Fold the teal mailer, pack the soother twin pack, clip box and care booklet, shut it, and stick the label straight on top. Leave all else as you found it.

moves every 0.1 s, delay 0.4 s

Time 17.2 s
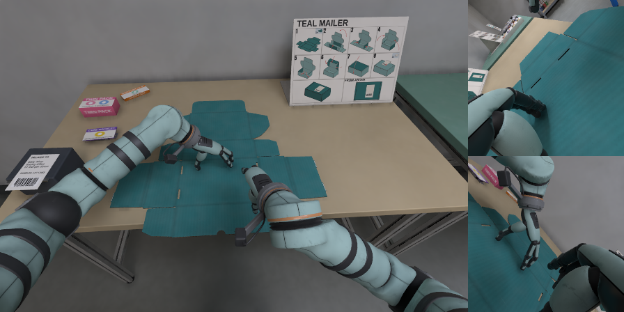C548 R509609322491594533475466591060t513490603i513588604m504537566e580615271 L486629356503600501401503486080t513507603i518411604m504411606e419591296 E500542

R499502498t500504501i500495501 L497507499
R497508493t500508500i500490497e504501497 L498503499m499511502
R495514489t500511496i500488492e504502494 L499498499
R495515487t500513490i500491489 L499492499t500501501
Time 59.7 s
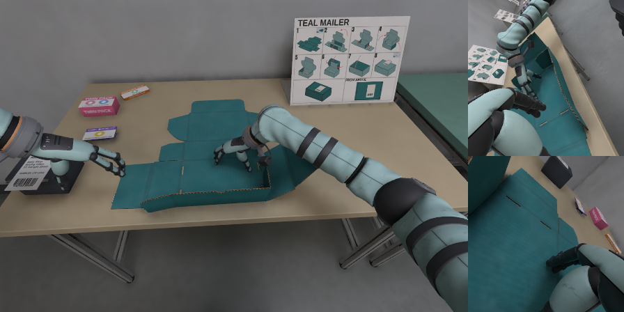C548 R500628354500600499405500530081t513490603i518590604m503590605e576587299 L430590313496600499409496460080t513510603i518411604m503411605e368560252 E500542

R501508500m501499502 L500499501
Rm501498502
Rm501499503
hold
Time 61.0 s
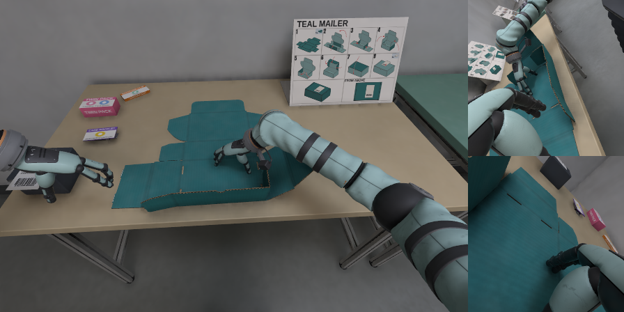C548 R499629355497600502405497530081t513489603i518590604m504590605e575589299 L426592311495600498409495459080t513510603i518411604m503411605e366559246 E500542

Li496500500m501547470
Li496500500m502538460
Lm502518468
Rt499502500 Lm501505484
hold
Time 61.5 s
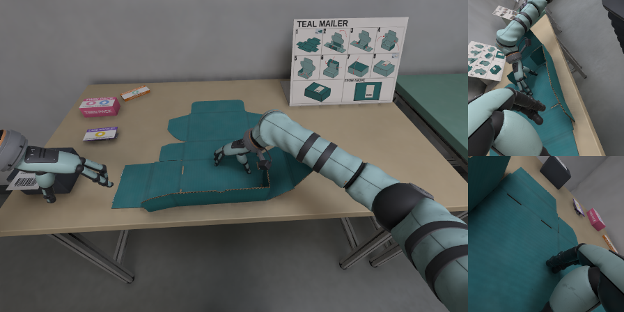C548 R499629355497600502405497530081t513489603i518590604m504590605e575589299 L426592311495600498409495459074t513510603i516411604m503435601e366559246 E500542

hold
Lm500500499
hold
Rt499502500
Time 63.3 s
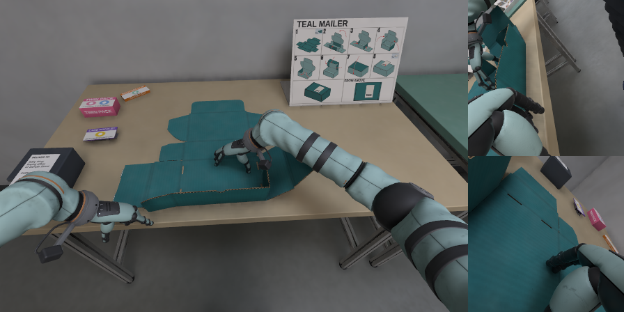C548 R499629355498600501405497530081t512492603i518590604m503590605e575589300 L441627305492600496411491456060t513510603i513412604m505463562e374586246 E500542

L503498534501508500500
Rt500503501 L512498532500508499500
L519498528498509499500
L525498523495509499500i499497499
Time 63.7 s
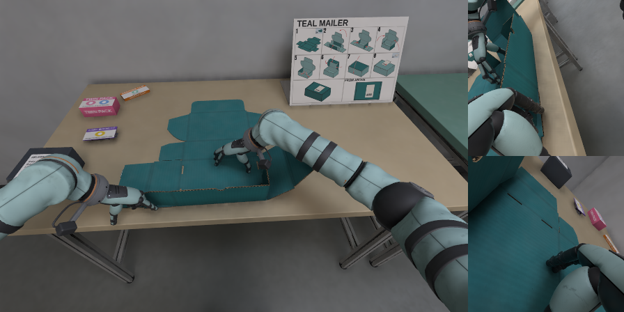C548 R499629355498600501405498530081t513492602i518590604m504590605e575588300 L439627318492600496410491458060t513510603i513412604m505463562e376587255 E500542

Rt501503500 L529499518493509498500i499496499
L532499509492510498500i499496498
L534499500492510498500i500496498
Rt501503501m501496503 L531499491492510499500i500495498e522503518
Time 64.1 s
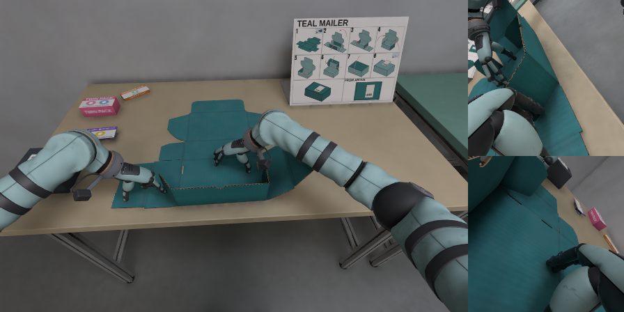C548 R499629355498600501405498530081t512491602i518590604m503590605e575588299 L443627331493600495405491471059t513510603i513413605m505463562e384588269 E500542

L527500484491510499500
L516500487494506499500i500494498
Rm500496502 L505499495
hold
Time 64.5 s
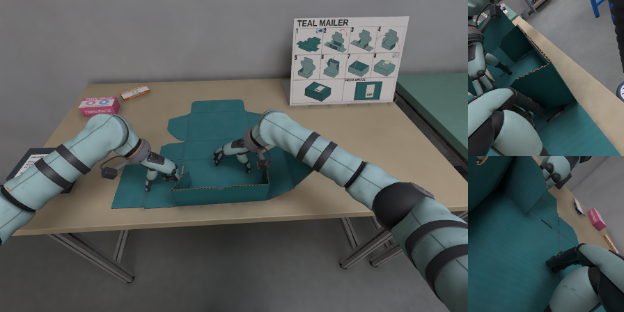C548 R499629355498600501405497530081t513492602i518590604m504590605e575588299 L457627335494598484401492487059t513510603i512414605m505463562e395588283 E500542

Li501498499
hold
Li501500500
hold
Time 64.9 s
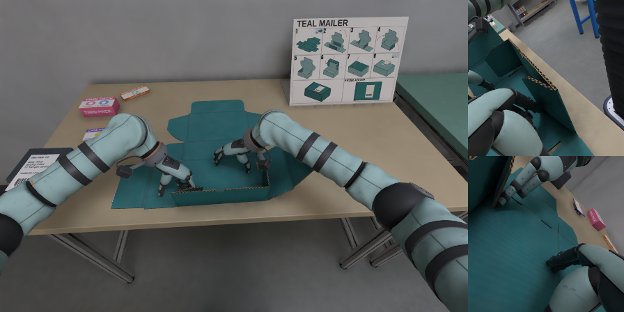C548 R499629355497600501405497530081t513492603i518590604m504590606e575589299 L464627330492597476400492497061t513510603i512409603m505463562e400589286 E500542

Rm500496501
hold
Li501499500
hold
hold
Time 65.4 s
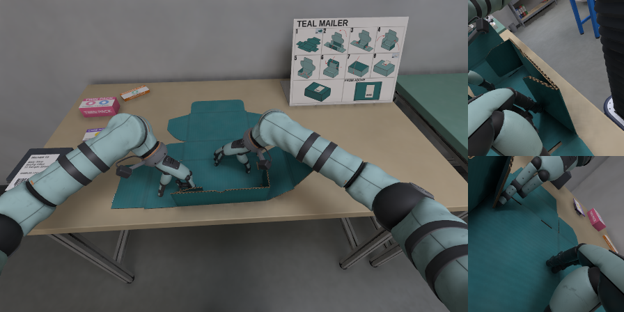C548 R499629355497600501405497530081t513492603i518590604m504590606e575589299 L464627330493597476400492497061t513510603i513410604m505463562e400589286 E500542

hold
hold
hold
Rt502502500 L488497508506498498500t500493501i500503501
Rm500495502 L476495516513495497500t500490498i500509501
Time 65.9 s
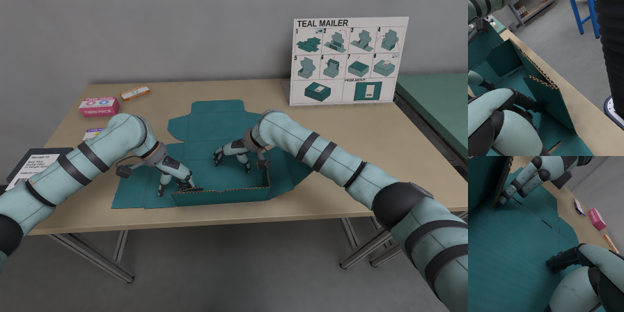C548 R499629355498600501405498530081t513492603i518590604m503590605e575588299 L464627330493597476400492497061t513510603i513410603m505463562e400589286 E500542

L472494518516493496500t500487493i500512497
L473494520516493496500t500487487i500512491
L480495523510494494500t500491490i500510489
L486496527504495492500t500494500i500508498m500500499
L489496529503496491500t500500499i500500498m499500500
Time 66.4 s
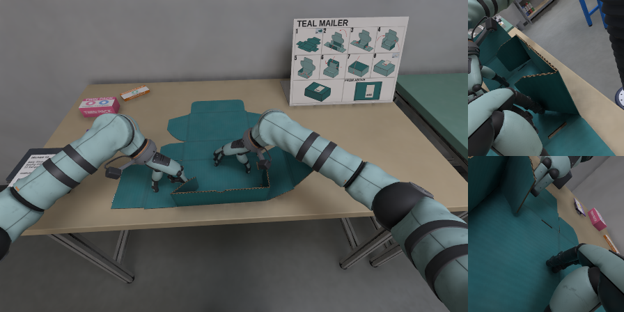C548 R499629355498600501405498530081t513492602i518590604m504590605e575588299 L458626335497599488401496491049t513502603i513417605m505463562e396589282 E500542

L490497529503497492500t500498498i500501499m499500500
Rm500495503 L492499529502497492500t501490496i501510496m500500499
L492500529502496491500t501482495i502520494m501500497
L493504529502496491500t500503499i500499497m501500501
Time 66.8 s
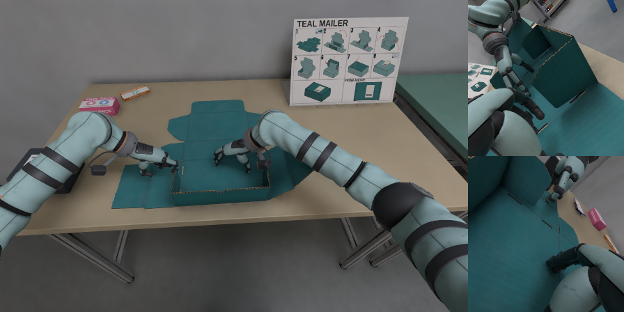C548 R499629355498600501405498530081t513492602i518590604m503590605e575588299 L450624346508600501402508482031t513491595i513430597m505463562e394591279 E500542

Rm500495502 L495507530503496492500t500505499i499495498
L497509529503496492500t499511500i498488500m500500502
L498510526502496492500
L500506516
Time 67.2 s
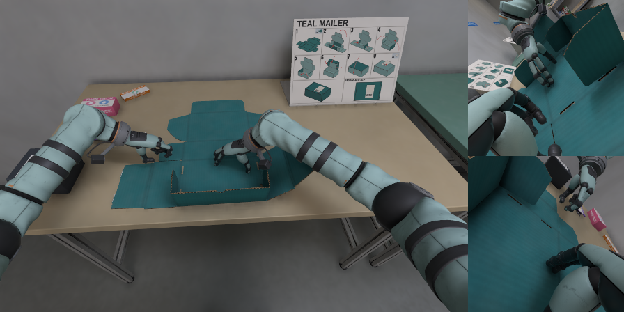C548 R499629355498600501405497530081t513492602i518590604m503590605e575588299 L446624359521598505405522478014t513479591i514443592m505463560e399591283 E500542

L501502505501499499500
Lt500501500
Rt501502501
hold
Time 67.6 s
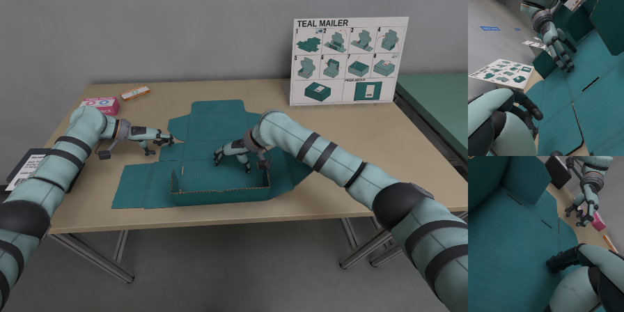C548 R499629355497600501405497530081t513492602i518590604m504590605e575589299 L445628371533594509410534473030t513490591i513431592m505463562e408590291 E500542

hold
hold
hold
Rt501502500
hold
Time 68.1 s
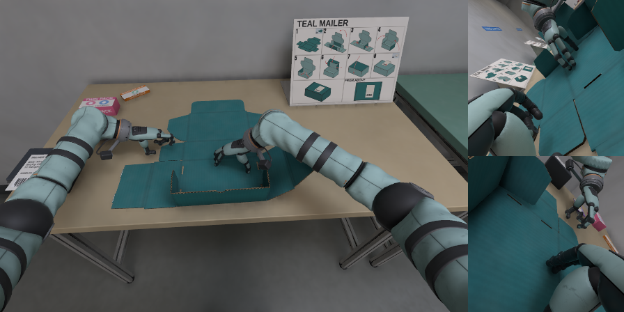C548 R499629355498600501405497530081t513492603i518590604m503589605e575589299 L445628371533594510410534473031t513491591i513430592m505463562e409590291 E500542

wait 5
Rm501495501
hold
hold
L501501500499500502500
L501504500498500506500
L502507499497500508500
L502507499497500509500
Rm500495502 L503505499498500507500
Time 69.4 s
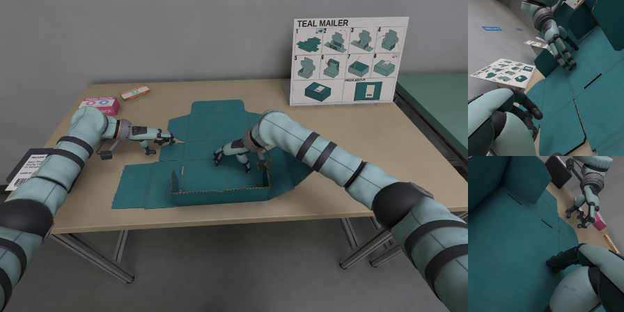C548 R499629355498600501405498530081t513492603i518590604m504590605e575588299 L445628371532594510410534473031t513491591i513430592m505463562e409590291 E500542

Rt500502500 L505502500
Rm500495503 L505500500
L505499500
Rt500502501
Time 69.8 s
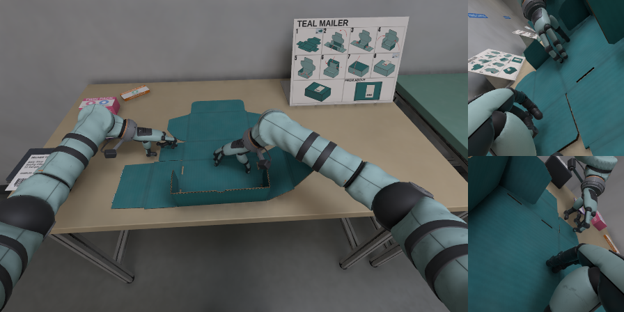C548 R499629355498600501405498530081t513492603i518590604m504590605e575588299 L446631371521598506406522472031t513491591i513430592m505463562e410589292 E500542

L502499500
L501496500
L501492500
L502487501
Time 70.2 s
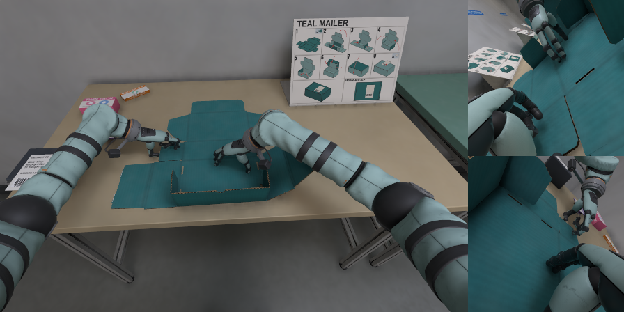C548 R499629355498600501405497530081t513492602i518590604m503590605e575588299 L447631371520598506406521472031t512491591i513430592m505463562e410589293 E500542

L504485501500500501500
L506485501499500505500
Rm500496502 L508487501497500511500t500499500
L501495500497500508500
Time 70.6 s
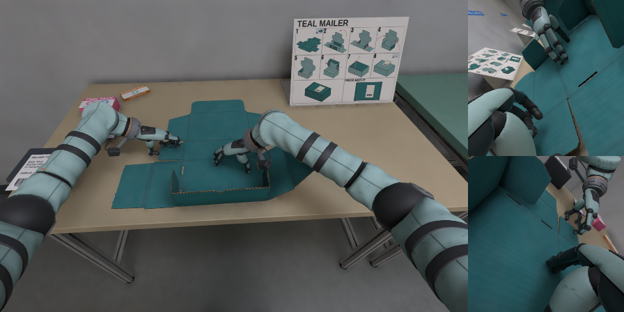C548 R499629355497600501405497530081t513492603i518590604m503589605e575589299 L448629371520598506406521472032t512491591i513430592m505463562e410589293 E500542

L489505499500500499500
L485514499502500493500
L490518499502500492500
Rm501496501 L497515500502500494500
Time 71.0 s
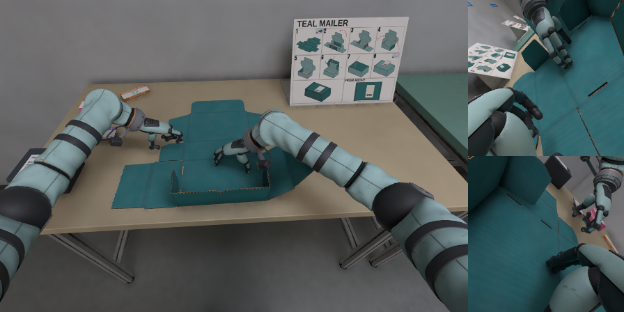C548 R499629355498600501405497530081t513492603i518590604m503589606e575589299 L450624371510599503405511472031t513491591i513430592m505463562e410585295 E500542

L504508500
L507503500
L508500501
L506493501500500497500
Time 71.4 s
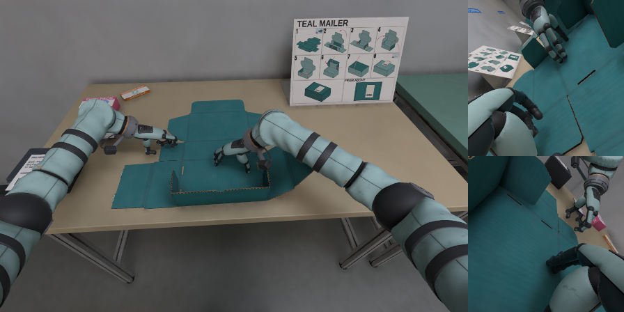C548 R499629355498600501405497530081t513492603i518590604m503589606e575588299 L446630371519598505406520472031t512491591i513430592m505463562e409588293 E500542

L504485500502500493500
L506479500503500491500
L509476500502500491500t500498499
Rm501497502 L513477501501500494500t500497499
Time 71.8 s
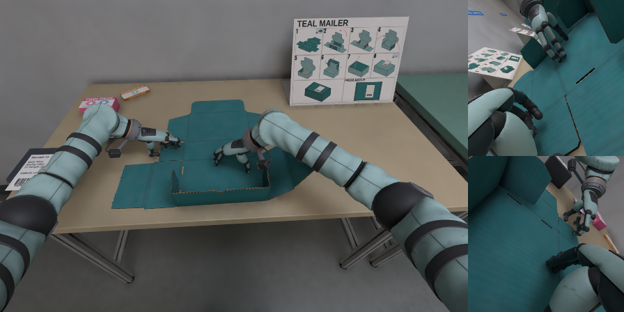C548 R499629355498600501405498530081t513492603i518590604m503589605e575588299 L448631371520598506406521472032t512492591i513430592m505463562e411589293 E500542

L518480501
Rm501498502 L523484502t501496499
L526488502
L522495502t502496499
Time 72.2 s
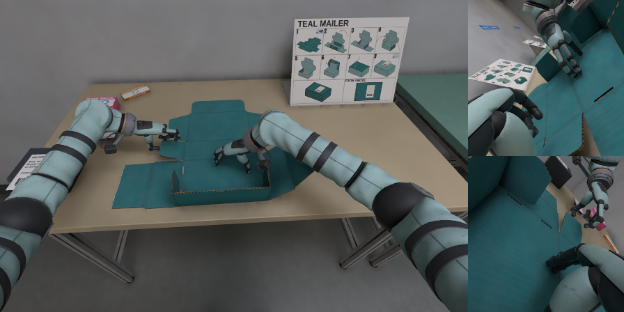C548 R500629355498600501405498530081t513492603i518590604m503589605e576588299 L450622371531594509409533473034t512493592i513430592m505463562e410589292 E500542

Rt501502500m502498502 L512502502
L505505501
Rt501501500 Lt501502500
Rt501501500
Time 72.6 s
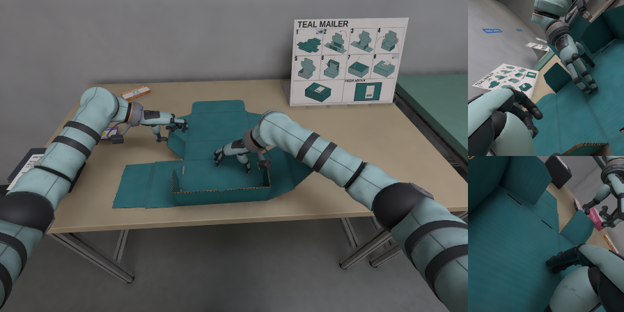C548 R500629355498600501405498530081t512492603i518590604m503589605e575589300 L458614372532594510409533473030t512490591i513430592m505463562e410588294 E500542

Rm501497502 Lt501504501
hold
Lt501505501
L506506501
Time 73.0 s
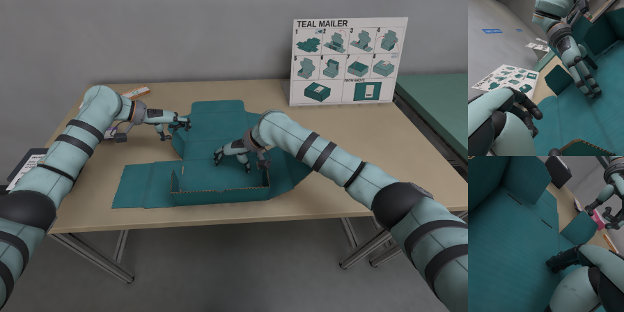C548 R499629355498600501405498530081t513493603i518590604m503590605e575588300 L460613372532594510410533473027t513487590i513430592m505463562e411588295 E500542

Rt502501500m502496502 L516506502t502504501
L524508502
L528513503
L528520503t502506501
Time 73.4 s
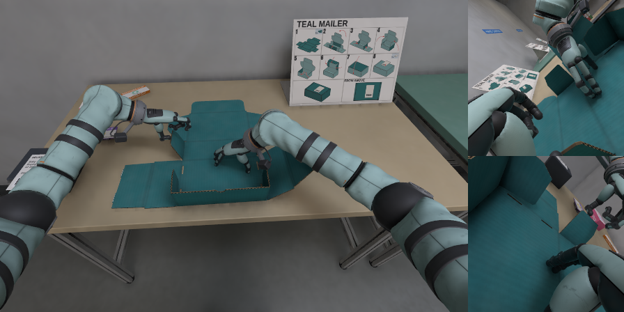C548 R499629355498600501405498530081t513493603i518590604m503590605e575589300 L460613372532594510410533473030t512490590i513430592m505463562e411587295 E500542

L528526503
Rm501495502 L527520502t500504500
L521519500t500501499
Rt500502501m500496502 L513517500t499500499
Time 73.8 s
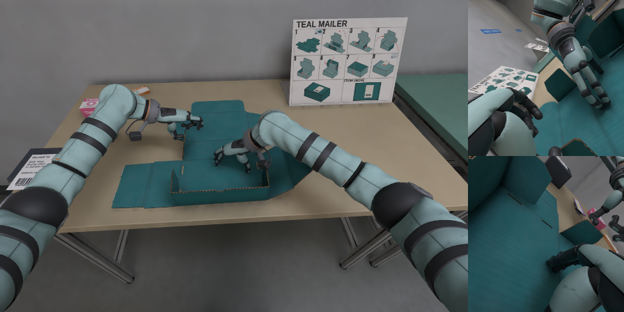C548 R499629356498600501405498530081t513493602i518590604m504591605e574589300 L469615373531595509409533473028t514488591i513430592m505463562e415588297 E500542

L506509500t499499499
Rm500495502 Lt499499499
Rt500502500 Lt499498499
hold
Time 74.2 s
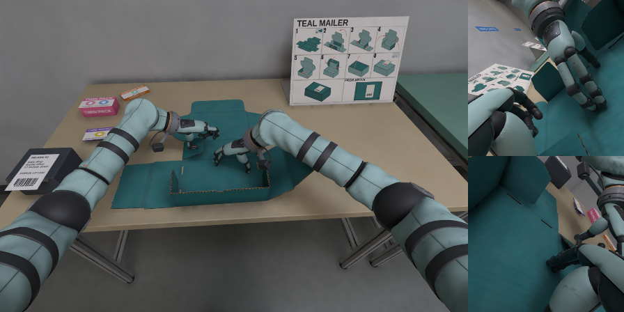C548 R499629355498600501405497530081t514492602i518590604m504590605e575588299 L480624373533594509410534473035t514494591i513430592m505463562e423591296 E500542

Lt500499499
L495493500t500499499
L482475499
Rm500495502 L472463498
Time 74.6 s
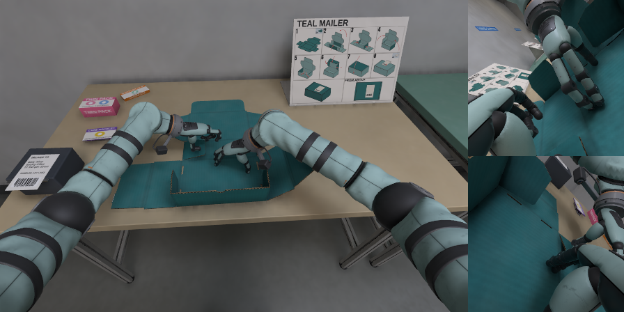C548 R499629355498600501405497530081t513492603i518590604m504590605e575588299 L481626373533594509410534473032t513492591i513430592m505463562e425592296 E500542

L468465497
L467474493t500501500
L465490483500503499500
L463502475500505499500
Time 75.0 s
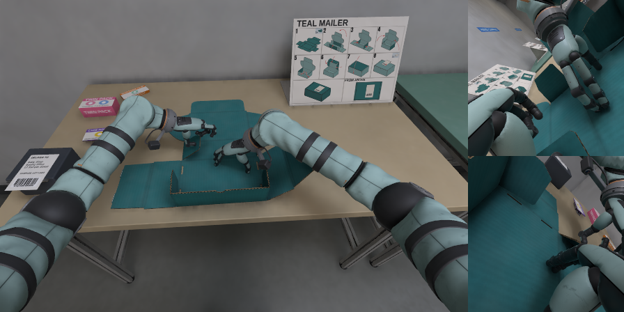C548 R499629355498600501405497530081t514493602i518590604m504590605e575588299 L476619373532594510410534473031t513490591i513430592m505463562e421591296 E500542

L462506471499505500500
L462506470499505500500
L462506470499505500500
L462506471499505500500
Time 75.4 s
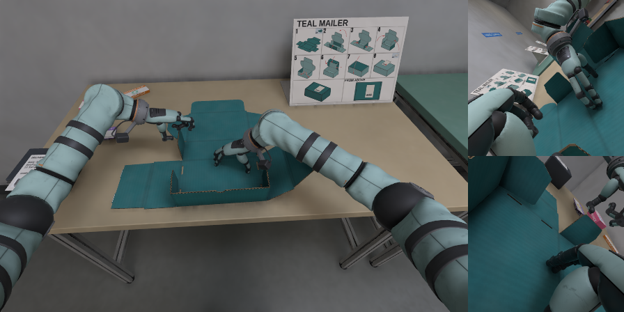C548 R499629355498600501405497530081t513493602i518590604m503590605e575588299 L461611368533594510409534476031t512491591i513430592m505463562e409589292 E500542

L462507471499505500500
L463508471499505500500
Rt500502500 L464511471499505500500
Rm500495501 L468519474499505500500
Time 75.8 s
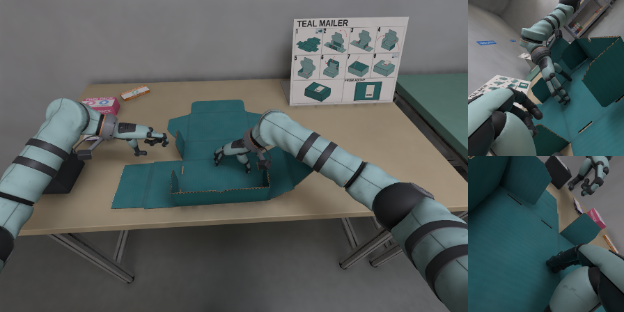C548 R499629355498600501405497530081t513492602i518590604m503590605e575589299 L444613354533594507408534482031t512491591i513430592m505463562e397592281 E500542

L475530480499505499500
L483532486500505500500
Rt500502501 L493518494
Rm501495502
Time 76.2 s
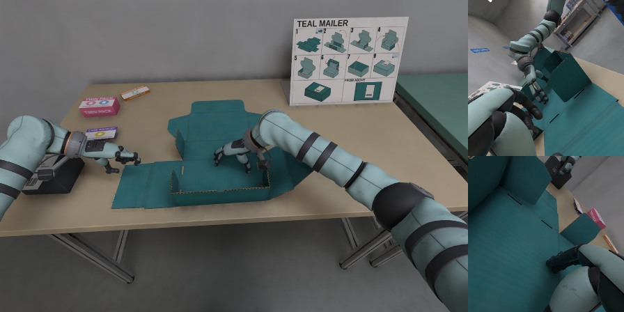C548 R499629355498600501405497530081t513493602i518590604m503590605e575589299 L428618342534594505407534488031t512491591i513430592m505463562e387592270 E500542

L501499500499500500500
hold
hold
Rm501496503
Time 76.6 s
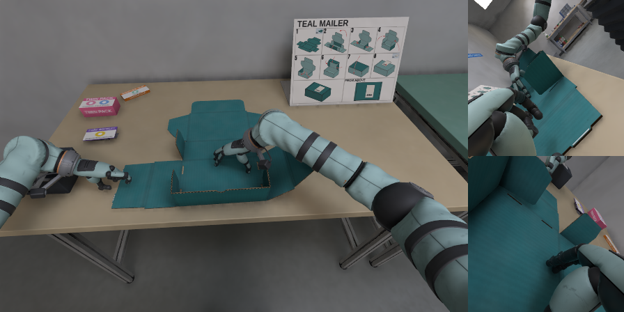C548 R499629355498600501405498530081t513492602i518590604m503589605e575588299 L422628337534594503406534493031t512491591i513430592m505463562e386595265 E500542

hold
hold
hold
hold
hold
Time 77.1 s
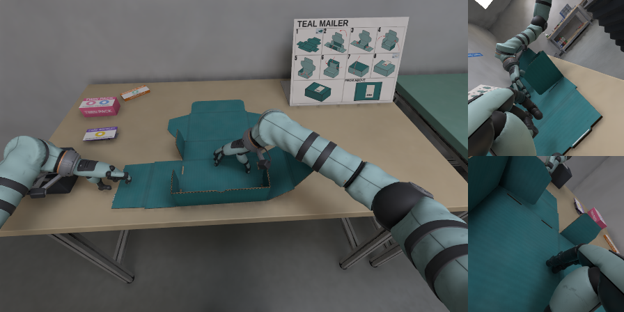C548 R499629355498600501405498530081t513492603i518590604m503589605e575588299 L422628337534594503406534493031t512491591i513430592m505463562e386595265 E500542

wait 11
Rm501496501
hold
hold
hold
Rm500497502
hold
hold
hold
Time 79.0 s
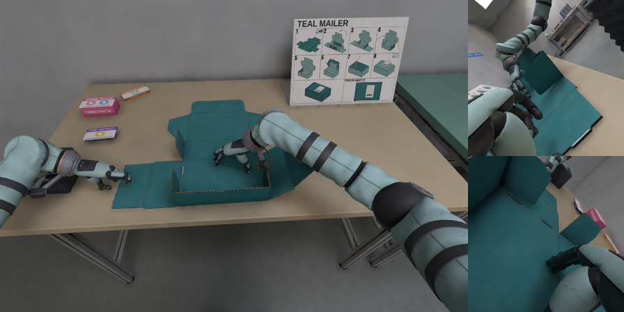C548 R499629355498600501405498530081t513492603i518590604m503590605e575588299 L422628337534594503406534493031t512491591i513430592m505463562e386595265 E500542

Rm501497502
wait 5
L502503501500500504500
L503507502500500508500
L504508502499500509500
Rm501497503 L505507501499501509500
L505503501
L506500500500500502500
L506500501
